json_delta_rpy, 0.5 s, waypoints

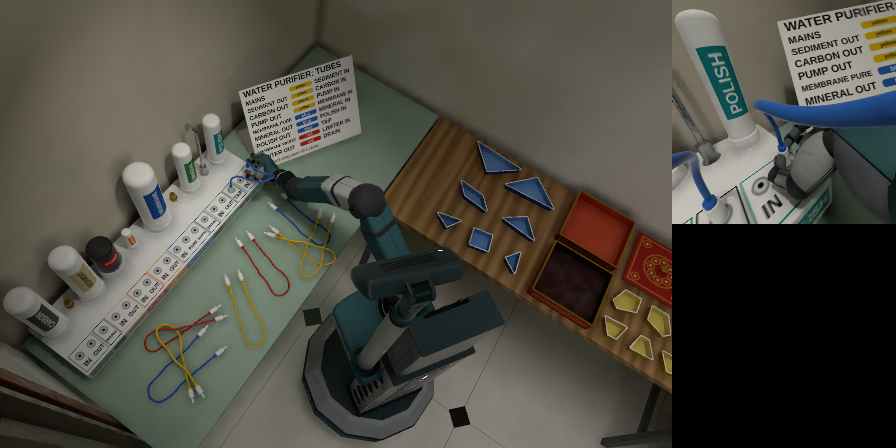R 682 300 64, 36 73 -58, 92 -38 9, 3, tips 19 34 106, 19 58 108, 7 45 63. Base. Camera -260 534 1580, 38 -26 -89, -37 -92 11

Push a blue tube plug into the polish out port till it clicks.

{"arm": {"position": {"x": -1.8, "y": -1.6, "z": -17.3}, "rotation": {"roll": -0.8, "pitch": -1.1, "yaw": 0.5}, "grip": 0.00, "thumb": {"thumb_x": 0.2, "thumb_y": 15.3, "thumb_z": -8.7}, "index": {"index_x": 3.0, "index_y": -16.0, "index_z": -12.0}, "middle": {"middle_x": 0.0, "middle_y": -0.9, "middle_z": -0.1}}}
